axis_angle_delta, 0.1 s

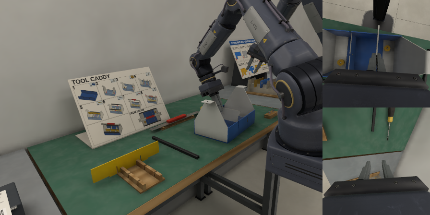R 480 -324 1068, 48 -14 -86, 86 23 45, 31. L 421 33 954, -44 -4 -89, -11 99 1, 2. Base. Camera -103 781 1253, 74 -60 -30, -65 -76 -6

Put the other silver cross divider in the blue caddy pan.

right position: 0.0 0.0 0.0
left position: 0.1 0.0 -0.9; rotation: -0.07 1.00 0.00 0.9; gripper: 0.0
